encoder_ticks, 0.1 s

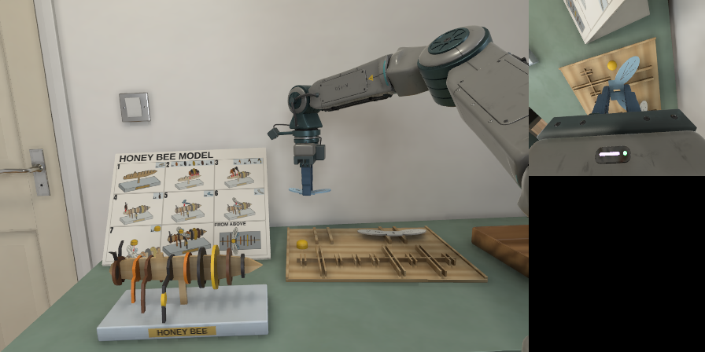R joints 14 59 61 64 130 -81 -34, 686 150 163, 1 -1 -100, 96 -29 1, 25. Torso joints 486. Base. Camera -132 263 355, 98 0 -18, -1 -100 -4
2205,2723,2744,2779,3524,1126,1661,25,486,0,0,2048

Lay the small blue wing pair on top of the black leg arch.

2188,2679,2742,2845,3558,1142,1823,15,486,0,0,2048
